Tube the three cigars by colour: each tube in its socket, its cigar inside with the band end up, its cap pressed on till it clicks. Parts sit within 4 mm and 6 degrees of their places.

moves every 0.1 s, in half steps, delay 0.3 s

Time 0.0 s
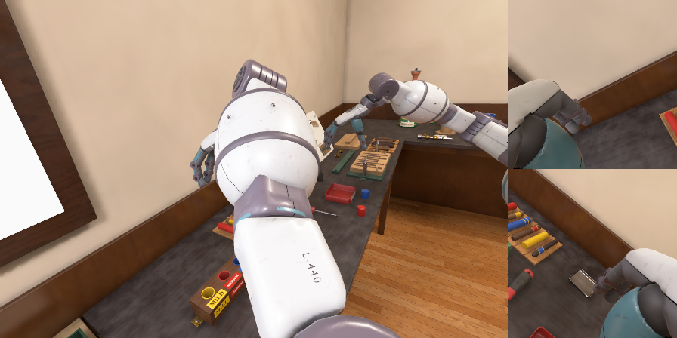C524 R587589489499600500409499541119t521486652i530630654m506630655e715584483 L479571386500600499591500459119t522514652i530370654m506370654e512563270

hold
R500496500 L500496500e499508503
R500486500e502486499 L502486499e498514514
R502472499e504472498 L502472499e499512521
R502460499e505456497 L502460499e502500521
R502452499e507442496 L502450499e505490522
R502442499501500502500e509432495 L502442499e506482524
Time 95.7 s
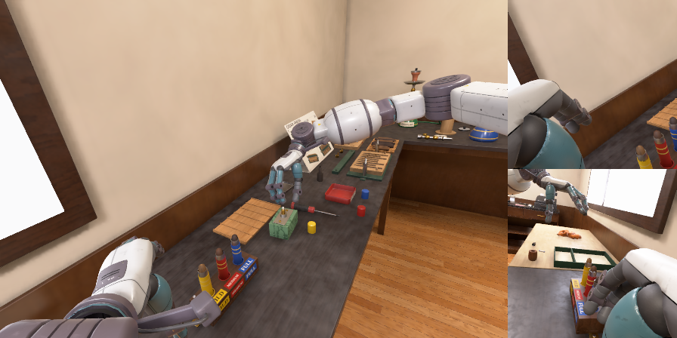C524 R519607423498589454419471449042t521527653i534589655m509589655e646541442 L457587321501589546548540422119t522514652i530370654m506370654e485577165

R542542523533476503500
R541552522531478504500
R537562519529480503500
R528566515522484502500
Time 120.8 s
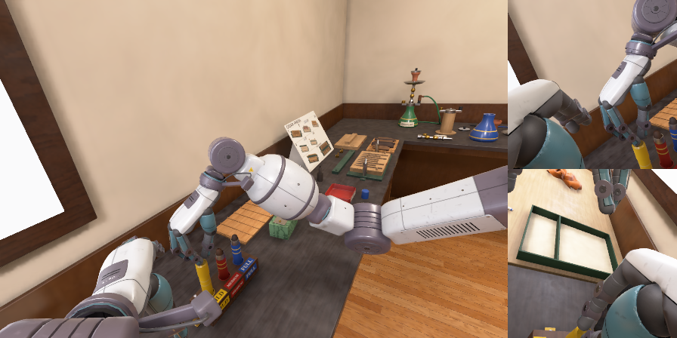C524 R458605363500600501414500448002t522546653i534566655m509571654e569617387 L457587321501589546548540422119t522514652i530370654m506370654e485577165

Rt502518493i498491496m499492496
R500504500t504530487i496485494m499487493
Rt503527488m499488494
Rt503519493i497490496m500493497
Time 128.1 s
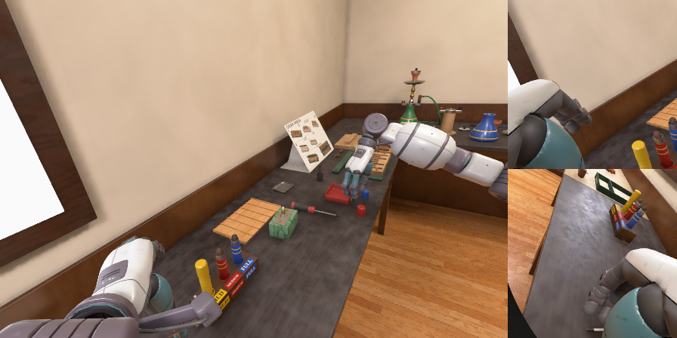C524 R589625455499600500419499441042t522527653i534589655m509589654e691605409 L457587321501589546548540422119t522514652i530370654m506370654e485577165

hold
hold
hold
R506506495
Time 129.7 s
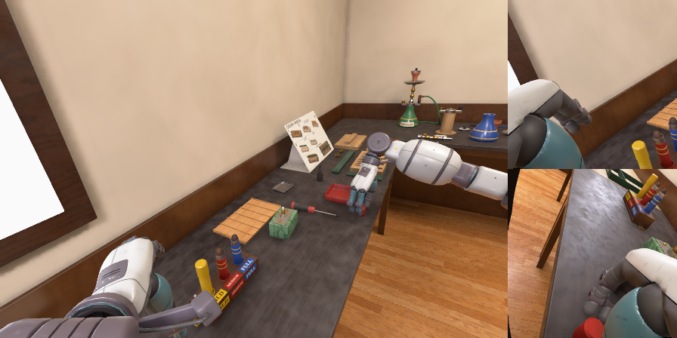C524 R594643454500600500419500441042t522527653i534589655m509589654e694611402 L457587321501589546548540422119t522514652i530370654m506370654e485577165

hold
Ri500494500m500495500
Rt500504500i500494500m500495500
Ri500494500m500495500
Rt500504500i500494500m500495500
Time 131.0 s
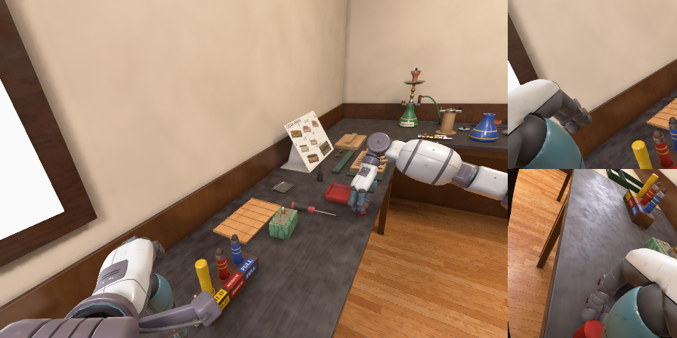C524 R594643454500600501419501441020t522537653i533576654m509578654e694611402 L457587321501589546548540422119t522514652i530370654m506370654e485577165

hold
R500494500
R500484500
R500462500
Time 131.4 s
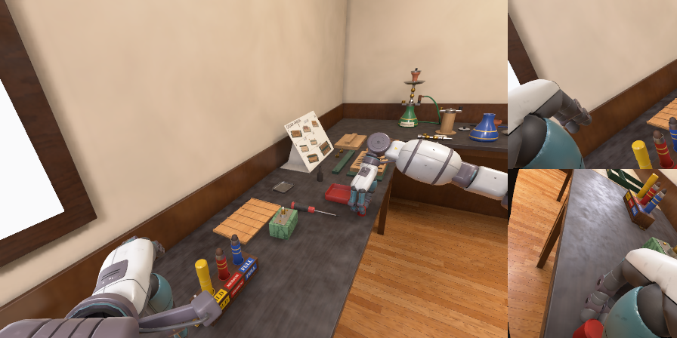C524 R594643454500600500419501441019t522537653i534576655m509578654e694611402 L457587321501589546548540422119t522514652i530370654m506370654e485577165

R496442497
R484428490500502500500
R467426481e485484524
R444436466498504501500e472494524
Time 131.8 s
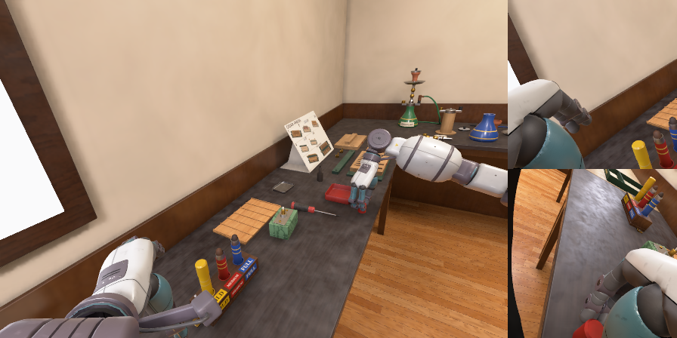C524 R594638454500600501419501441019t522537653i534576655m509578655e695610403 L457587321501589546548540422119t522514652i530370654m506370654e485577165

R424448454498506501500e463500524
R414460448500506500500e457502525
R411466445500506500500e449506524
R408472444499508503500e441512522
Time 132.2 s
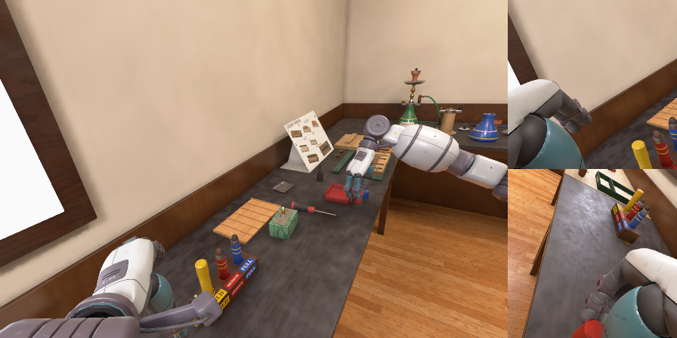C524 R588625450500600500418500442019t522537653i534576655m509578655e692606408 L457587321501589546548540422119t522514652i530370654m506370654e485577165

R407474443499508503500e436514520
R406476441499508503500e428518517
R401474441501506502500e419518517
R399476440501506502500e411520515
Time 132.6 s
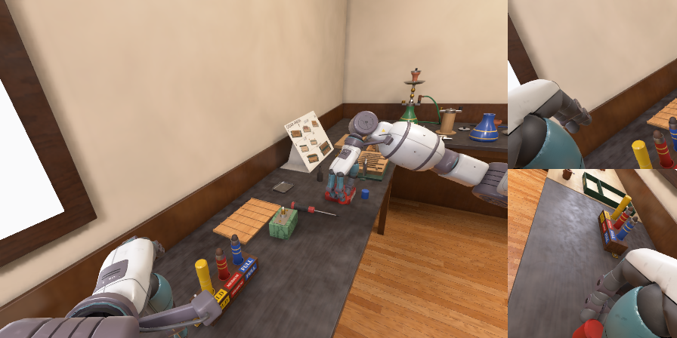C524 R567616437501600500415501447019t522537653i534576655m509578655e681607413 L457587321501589546548540422119t522514652i530370654m506370654e485577165

R398476438499508503500e404520511
R400478437499508503500e402520506
R400480437499508503500e398518504
R401480439499508503500e396514500
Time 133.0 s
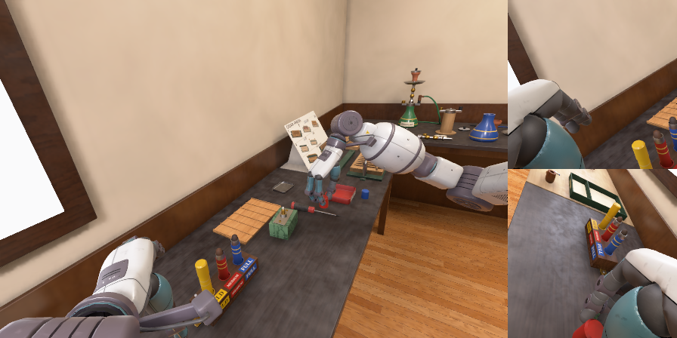C524 R549611426501600501413501451019t522537653i534576655m509578655e664610418 L457587321501589546548540422119t522514652i530370654m506370654e485577165

R401482439501508502500e396512496
R401480441501506502500
R401482441501506502500
R402482443499508503500
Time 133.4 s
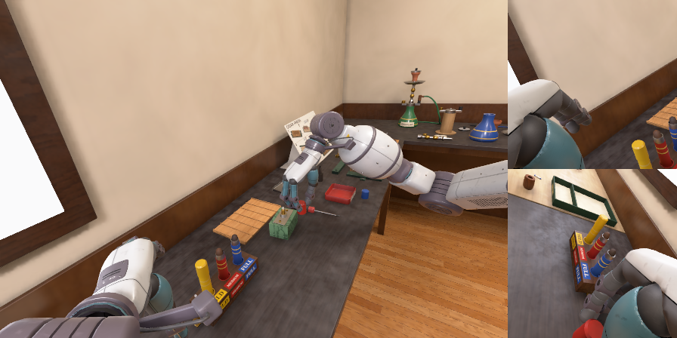C524 R528607413501600500410501456019t522537653i534576655m509578655e643613419 L457587321501589546548540422119t522514652i530370654m506370654e485577165

R404482442499508503500
R404482442501508502500
R403484440501508502500
R401488441501506502500e395506455
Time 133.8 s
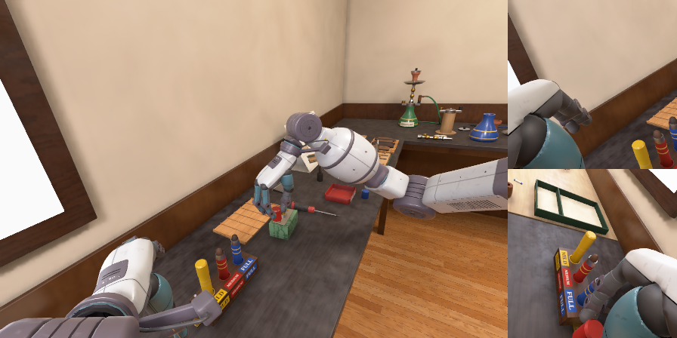C524 R505602399501600500408501461019t522537653i534576655m509578655e621614417 L457587321501589546548540422119t522514652i530370654m506370654e485577165

R402494443501506502500e390522431
R404504442501506502500e395528419
R411512445501508502500e411524425
R432522456501506502500e443518442
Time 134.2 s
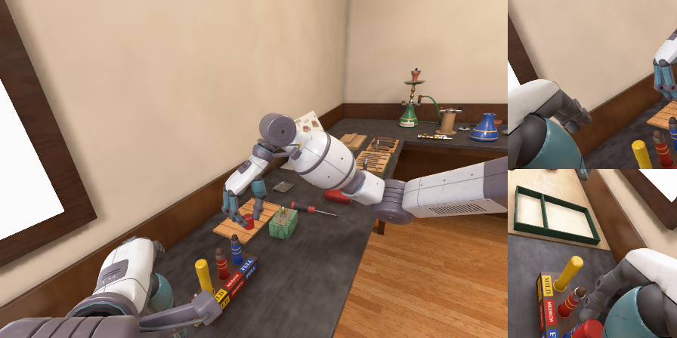C524 R484599387501600501406501466019t522537653i534576655m509578655e599613411 L457587321501589546548540422119t522514652i530370654m506370654e485577165

R454528472e472516463
R478526489
R495520498
R500508500
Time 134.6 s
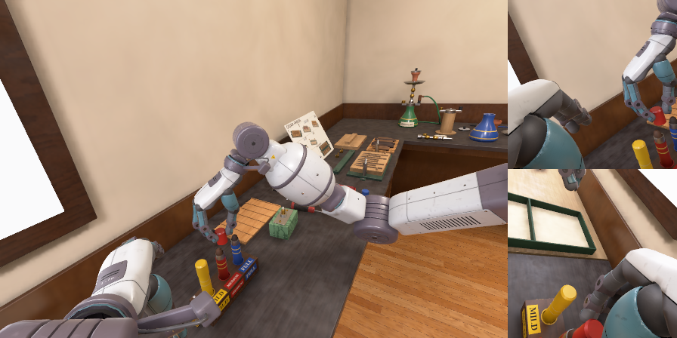C524 R468601377501600500405501470019t522537653i534576655m509578655e580617397 L457587321501589546548540422119t522514652i530370654m506370654e485577165

hold
R500500500
R500500500500502500500
hold
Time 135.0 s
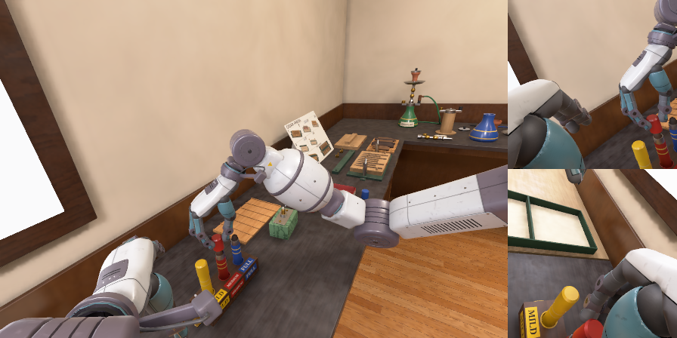C524 R466605376500600501405500470019t522537653i534576655m509578655e579618394 L457587321501589546548540422119t522514652i530370654m506370654e485577165

hold
R501502502499500503500
R503506501497500504500
R502514499
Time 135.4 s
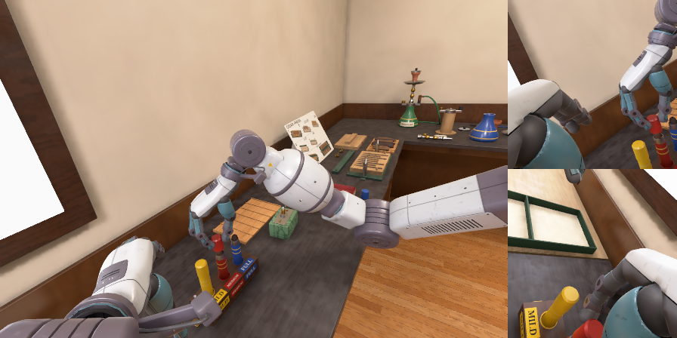C524 R466605376500600501404500471019t522537653i534576655m509578655e579619394 L457587321501589546548540422119t522514652i530370654m506370654e485577165

R502522499
R500528500
R500528500
R500522500
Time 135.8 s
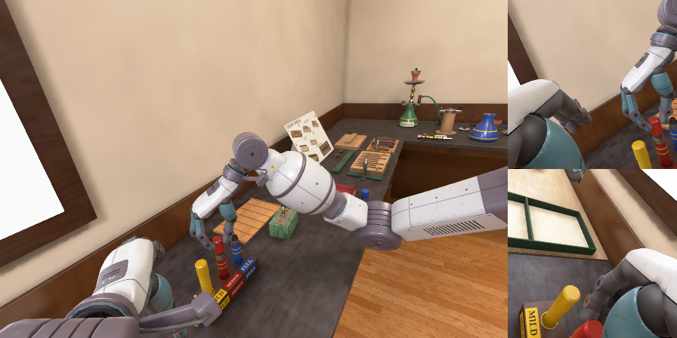C524 R466607376498600500404498471019t522537653i534576655m509578655e581620394 L457587321501589546548540422119t522514652i530370654m506370654e485577165

R500516500
R500508500499500503500
hold
hold
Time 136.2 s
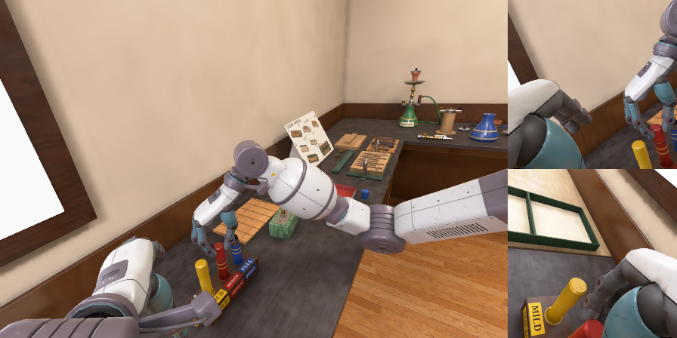C524 R466612376499600500404499471019t522537653i534576655m509578655e583623393 L457587321501589546548540422119t522514652i530370654m506370654e485577165

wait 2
Rt501510498i499494498m500495498
Rt499500500i500499500m500499500
Rt500499500i500501500m500501500
hold
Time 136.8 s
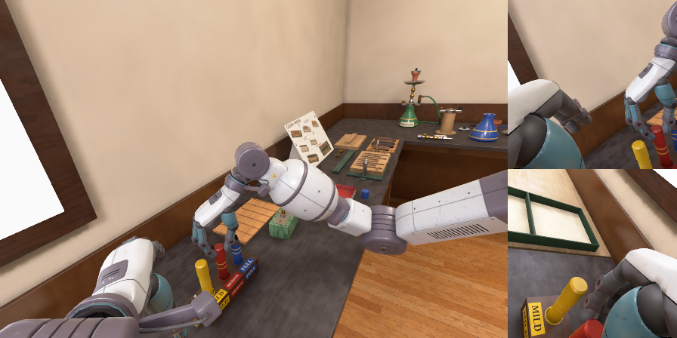C524 R466612376497600499404497471019t522537653i534576655m509578655e584624392 L457587321501589546548540422119t522514652i530370654m506370654e485577165

Rt500500499i500501500m500501500
Ri500501500m500501500
Rt500496500i500506500m500506500
Rt500494500i499510499m500508499
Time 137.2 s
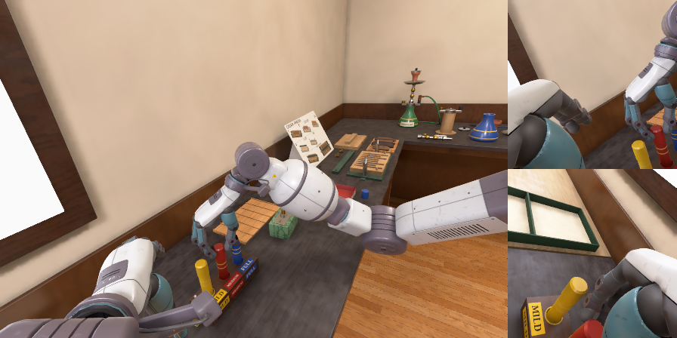C524 R466612376497600499404497471023t522535653i535577655m509579655e584623392 L457587321501589546548540422119t522514652i530370654m506370654e485577165

Ri499507500m500505500
Rt500498501
R500492500t500501500m500499500
R500478500i500499500
R500470500502494499500t500501500
